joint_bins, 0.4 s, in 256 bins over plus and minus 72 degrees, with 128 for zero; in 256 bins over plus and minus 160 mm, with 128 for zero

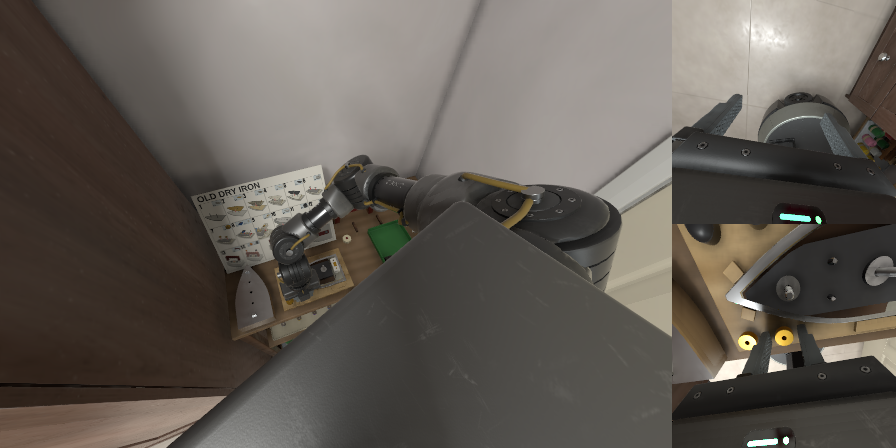R joints 58 18 -107 94 -64 -32 0, 371 -130 828, 0 0 -100, -29 -96 0, 37. L joints 0 4 129 38 3 -41 118, -57 452 569, 0 0 -100, 93 -36 0, 110. Torso joints 923. Base. Head -40 55. Camera 106 -46 1608, 44 -37 -82, -64 -77 0

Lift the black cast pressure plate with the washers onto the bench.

133 131 133 141 116 129 149 170 128 128 128 128 128 128 128 255 128 128 128 128 128 128
